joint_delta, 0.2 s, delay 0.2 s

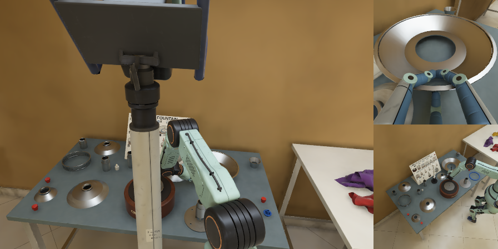R joints -13 65 82 -86 57 -91, 599 -57 55, 36 -76 -55, -90 -13 -42, 0, tips 0 -6 145, 5 2 145, -10 6 147. Torso joints 269. Base. Camera -399 199 913, 87 -16 -47, -16 -99 4

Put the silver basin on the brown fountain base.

R464437558520539501531t500523484i472484474m533481473
